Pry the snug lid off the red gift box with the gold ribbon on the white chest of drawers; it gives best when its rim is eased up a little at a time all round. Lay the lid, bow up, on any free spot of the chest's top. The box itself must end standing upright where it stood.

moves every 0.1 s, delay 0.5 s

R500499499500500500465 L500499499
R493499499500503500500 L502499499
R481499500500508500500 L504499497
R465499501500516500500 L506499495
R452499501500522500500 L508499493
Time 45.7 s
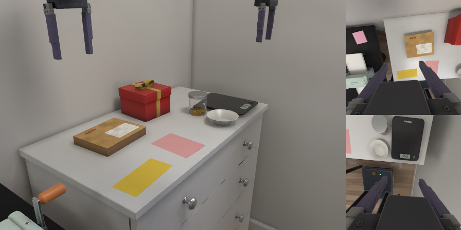C522 R578533500500600500559500581080e590470478 L441533425500600500559500581080e461470411

R441499501500527500500 L510499492
R435499501500529500500 L512499491
R431499501500531500500 L512499491
R430499501500532501500 L512499491
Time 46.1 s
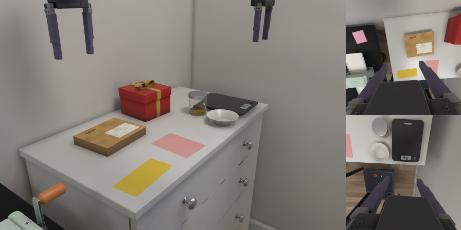C522 R572533500500600500566500575060e585470479 L442533425500600500559500581080e462470410

R431499501500532501500 L512499491
R431499501500532501500 L513499490
R431499501500532500500 L513499490
R431499501500532500500 L512499490
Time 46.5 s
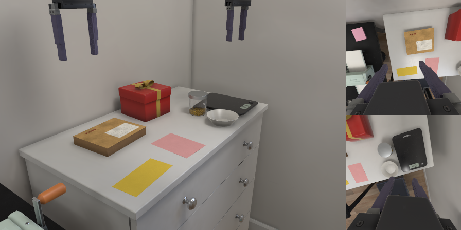C522 R547533501501600500589499545045e563470481 L446533422500600500559500581080e467470407

R430499501500532501500 L512499491
R431499501500532501500 L512499491
R433499501500530501500 L513499491
R437499501500528500500 L512499491
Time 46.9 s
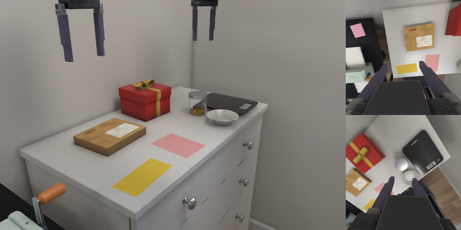C522 R520533501501600500600499504045e538470484 L451533418500600500559500581080e471470403

R447499501500525500500 L510499493
R459499501500520500500 L508499494
R475499500501513501500
R489498500 L503499498
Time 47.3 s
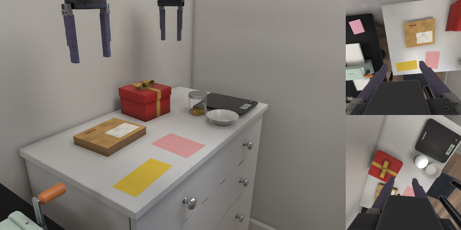C522 R493533502500600500593499462045e513470486 L455533415500600500559500581080e476470400

hold
R501498500
hold
R501499499
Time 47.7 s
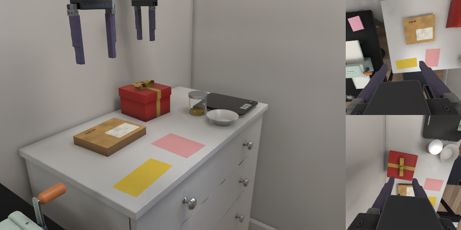C522 R475533502501600500579499438045e496470488 L458533412500600500559500581080e479470398

R501503499e500504501 L501503499e500504500
R501509499e500511501 L501510499e500511500
R501518500e499519501 L501518499e500519500
R501524500e499523501 L501524500e500523500
R501530500e499525501 L501530500e500525500
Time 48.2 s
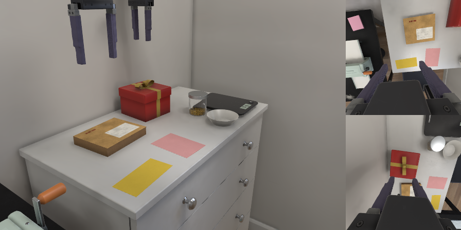C522 R475533502500600500578500438045e495470488 L459533412500600500558500581080e479470398

R500530499e499525501 L501530500e500525500
R500530499e499525501 L500530499e500525500
R501530499e499525501 L500530499e500525500
R501530500e500525501 L501530499e500525500
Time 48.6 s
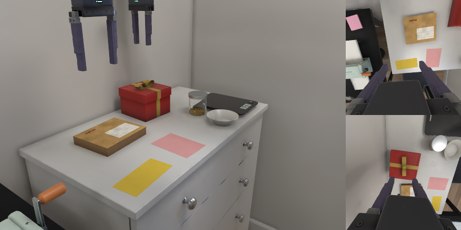C522 R475539502500600500578500438045e496476488 L459539412500600500559500581080e479476397

R501530500e500524501 L501530500e500524500
R501530500e499524501 L501530500e500524500
R501530499e500524501 L500530500e500524500
R501529499e500525501 L501529499e500525500
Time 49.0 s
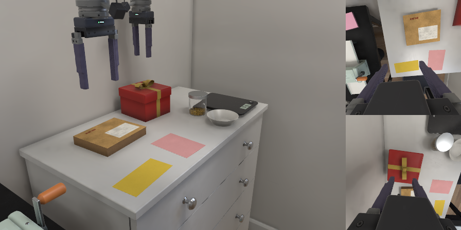C522 R475549502500600500578500438045e495486488 L459549412500600500559500581080e479486398

R500525499e499525501 L501525499e500525500
R500517500e499519501 L501517499e500519500
hold
hold
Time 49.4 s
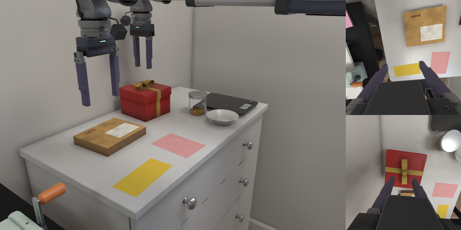C522 R475559502500600500578500438045e496496488 L459559412500600500559500581080e479496398

hold
hold
hold
R501500499 L501500500
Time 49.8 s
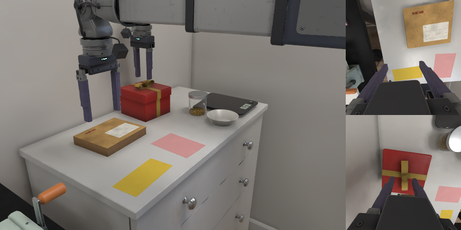C522 R475567502500600500578500438045e495504488 L459567412500600500559500581080e479504397

R501505499e500507501 L501505500e500507500
R501513499e500514501 L501513500e500514500
R500518500e499519501 L500518500e500519500
R500516500e499517501 L500516500e500517500
R501508500e499510501 L500508499e500510500
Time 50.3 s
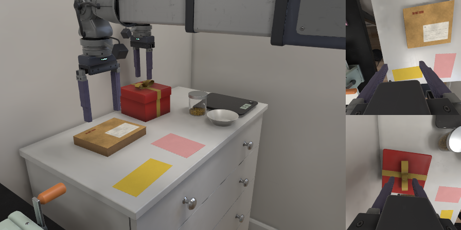C522 R475566502500600500578500438045e495504488 L459566412500600500559500581080e479504397

R501501499 L501501499
hold
hold
hold
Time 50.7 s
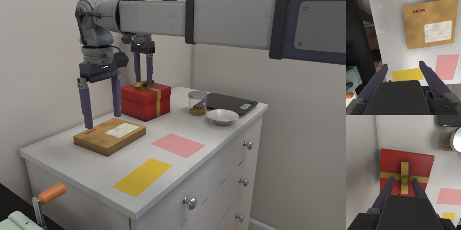C522 R475573502500600500578500438045e495510488 L459572412500600500559500581080e479510398

R502499499
R504499498500500500495
hold
hold
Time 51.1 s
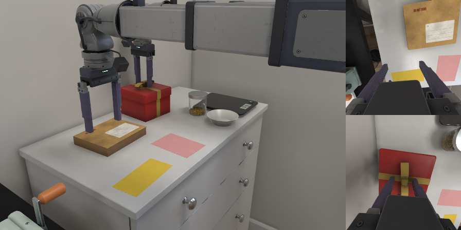C522 R475573502500600500578500438045e495510488 L459573412500600500559500581080e479510398

hold
R501499499500500500495
hold
R501499499500500500495
hold
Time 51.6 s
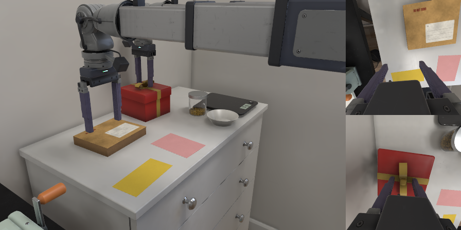C522 R476573502500600500578500438040e496510487 L459573412500600500559500581080e479510398

R500499500500500500495
hold
R501499500500500500495
hold
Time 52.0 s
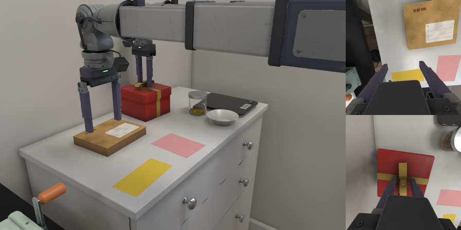C522 R476573502500600500578500438030e496510487 L459573412500600500559500581080e479510398

R501499499500500500495
hold
R500499499500500500495
hold
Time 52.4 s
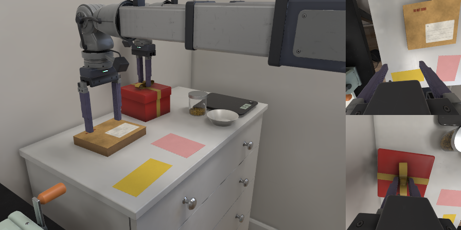C522 R476573502500600500578500438020e496510487 L459573412500600500559500581080e479510398

R501499500500500500495
hold
hold
R500497500 L501498500
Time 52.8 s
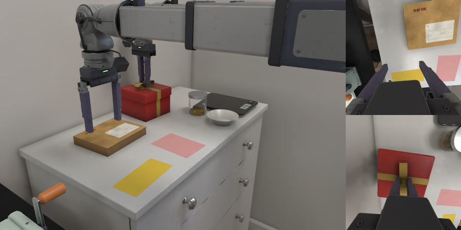C522 R476573502500600500578500438016e496510487 L459573412500600500559500581080e479510398

R500495500 L501495500
R500492499 L501493500
R501493499 L500494499
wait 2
L501499500
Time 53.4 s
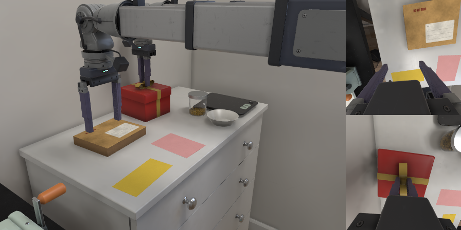C522 R476573502500600500578500438016e496510487 L459573412500600500559500581080e479510398

hold
hold
R501498500498500502500
R501498500497500503500
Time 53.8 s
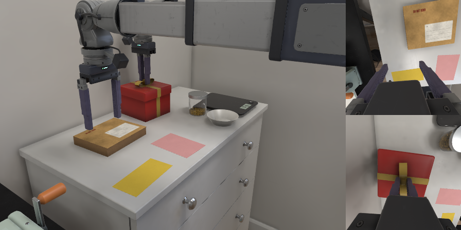C522 R476571502500600500578500438016e496509487 L459571412500600500559500581080e479509398

R501498500499500504500
R501498499503500502500
R501498498506500499500
R500498498505500496500
R500498499502500495500
R500499500498500494500
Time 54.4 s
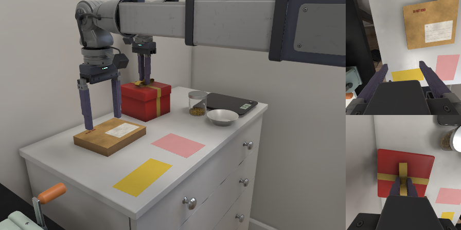C522 R476571502498600498578500438016e498509489 L459571412500600500559500581080e479509398

R500499500495500497500
R500498501494500500500
R501499500497500503500
R502498500501500503500
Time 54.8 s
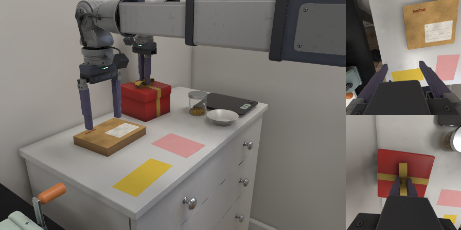C522 R476571502500600503578502438016e496509485 L459571412500600500559500581080e479509398

R502498499503500502500
R501498499502500501500
hold
hold
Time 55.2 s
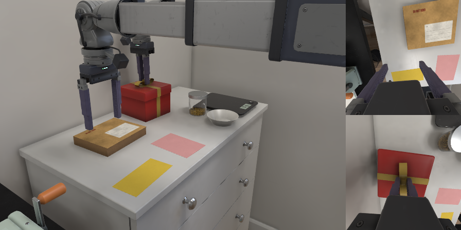C522 R475571502503600497578496438016e495509489 L459571412500600500559500581080e479509398

hold
R501496500 L501496499
R501489500e500491500 L501490499e500491500
R501481500e500483500 L501481499e500483500
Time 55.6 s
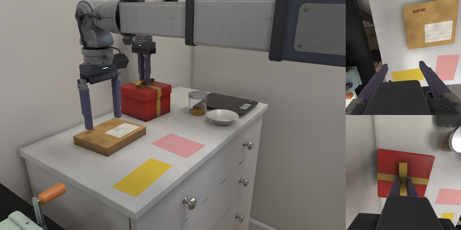C522 R476571502500600500578500438016e496509487 L459571412500600500559500581080e479509398

R501474499e500477500 L500474500e500477500
R501473499500500500505e500475500 L500473500e500475500
R501477499e500478500 L501477500e500478500
R500485500e500487500 L501486499e501487500
hold
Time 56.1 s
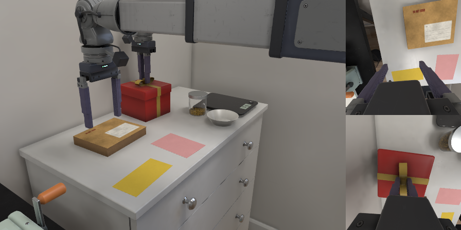C522 R476568502500600500578500438016e496506487 L459568412500600500559500581080e479506398

hold
hold
R501499499
hold
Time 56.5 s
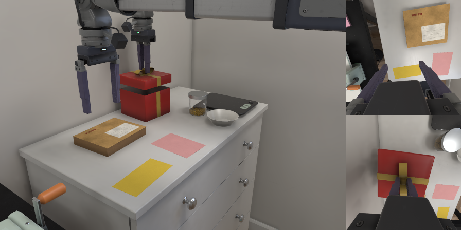C522 R476560502500600500578500438016e496497487 L459560412500600500559500581080e479497398

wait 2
R507498508
R514498518
R524498534
R530499543
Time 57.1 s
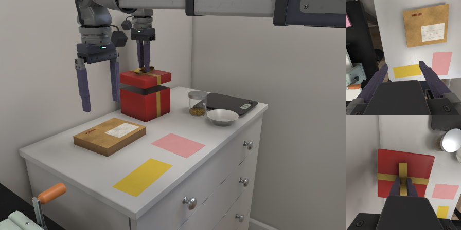C522 R476560502500600500578500438016e496497487 L459560412500600500559500581080e479497398

R535498550
R535498550
R534498550
R533498547
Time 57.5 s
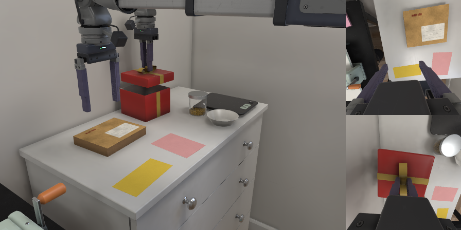C522 R480560508500600500578500438016e500497493 L459560412500600500559500581080e479497398

R528498539
R520498527
R511498515
hold
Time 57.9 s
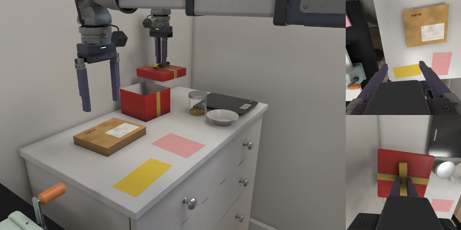C522 R493560528500600500578500438016e511497511 L459560412500600500558500581080e479497397

hold
hold
hold
R501502499e500504500 L501503499e500504500
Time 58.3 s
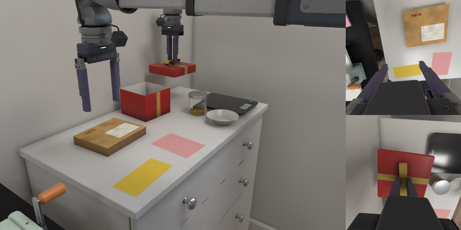C522 R502560540500600500578500438016e518497521 L459560412500600500559500581080e479497397

R501509499e500510500 L501509499e500510500
R501517499e500518500 L500518499e500518500
R500524500e500523500 L500524500e500523500
R500530500e500525500 L500530500e500525500
R500529499e500525500 L501530499e500525500
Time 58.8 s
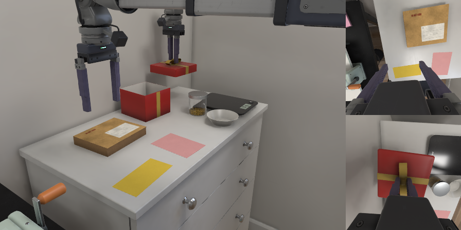C522 R502560540500600500578500438016e518498522 L459560412500600500559500581080e479498398

R501529499e500525499 L501530499e500525500
R501530499e500525499 L501530499e500525500
R501529499e500525500 L500530500e500525500
R500530499e500524500 L500530500e500524500
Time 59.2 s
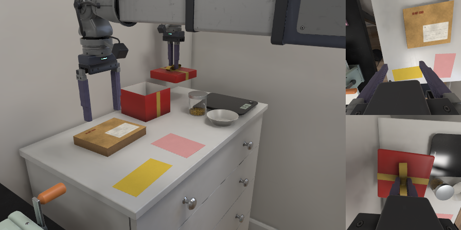C522 R502569540500600500578500438016e518506522 L459569412500600500559500581080e479506398

R500530499e500524500 L500530499e500524500
R500529500e500525500 L501530499e500525500
R501526500e500525500 L501526499e500525500
R501518500e500520500 L501519500e500520500
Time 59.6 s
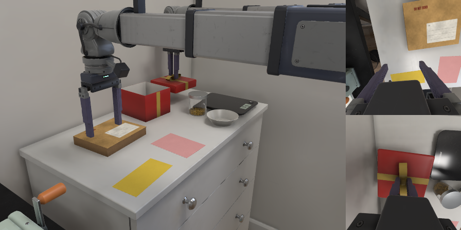C522 R502579540500600500578500438016e519516521 L459579412500600500559500581080e479516398

R501509499
hold
hold
R500499500 L500499499
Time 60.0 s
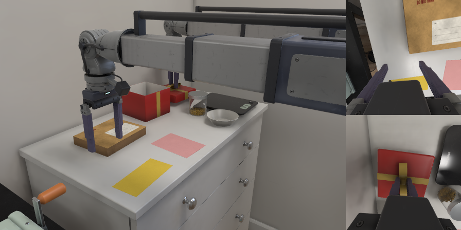C522 R502589540500600500578500438016e518526522 L459589412500600500559500581080e479526398

hold
hold
hold
L500499500
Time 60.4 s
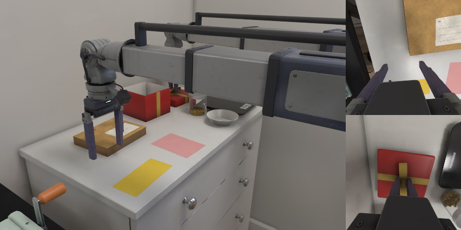C522 R502591540500600500578500438016e519528522 L459591412500600500559500581080e479528398

hold
hold
hold
R500499500500500500529
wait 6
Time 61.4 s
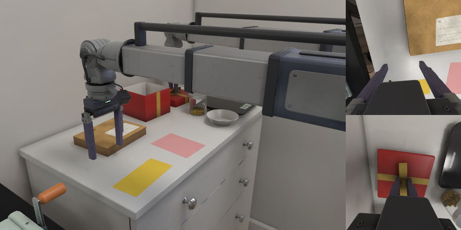C522 R502591540500600500578500438016e518528522 L459591412500600500559500581080e479528398

hold
hold
hold
hold
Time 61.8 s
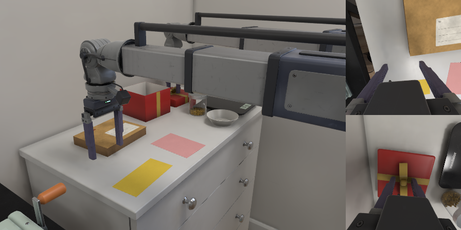C522 R502591540500600500578500438045e518528522 L459591412500600500559500581080e479528398

hold
R501498499
hold
hold
R501498499
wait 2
L501498499
R500493499e500494500 L501493500e500494500
R500485499e500486500 L500485500e500486500
R500475499e500479500 L500476500e500479500
R501469499e500476500 L500469499e500476500
R501466500e500475500 L501466499e500475499
R501468500e500475500 L501468499e500475499
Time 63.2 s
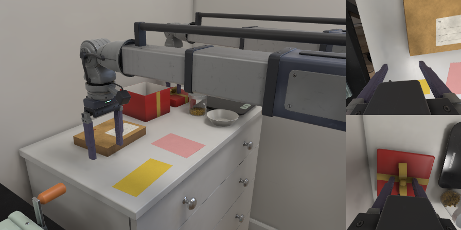C522 R502591540500600500578500438045e519528522 L459591412500600500559500581080e479528397

R501467500e500475500 L501467499e500475500
R501468499e500476499 L500468499e500476500
R500470499e500475499 L500471499e500475500
R500477499e500478500 L500477500e500478500
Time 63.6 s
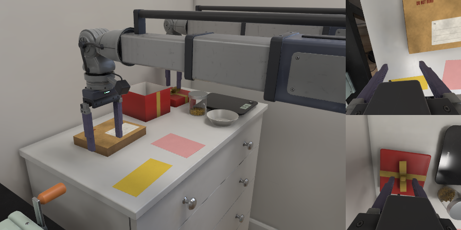C522 R502583540500600500578500438045e519519521 L459583412500600500559500581080e479519398

L501487500
hold
hold
hold
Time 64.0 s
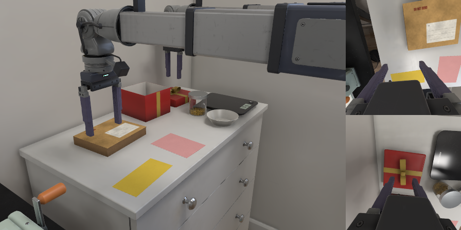C522 R502573540500600500578500438045e519509522 L459573412500600500559500581080e479509398

hold
hold
hold
hold
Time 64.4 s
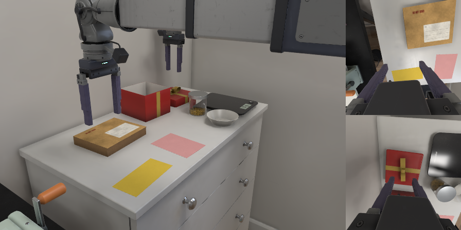C522 R502569540500600500578500438045e519506521 L459569412500600500559500581080e479506398

hold
hold
hold
hold
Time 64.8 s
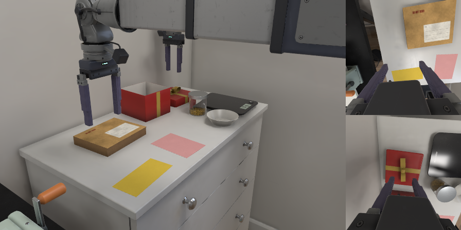C522 R502569540500600500578500438045e519506521 L459569412500600500559500581080e479506398

hold
hold
hold
hold
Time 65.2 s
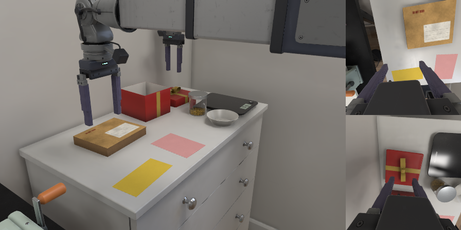C522 R502569540500600500578500438045e519506521 L459569412500600500559500581080e479506398

done
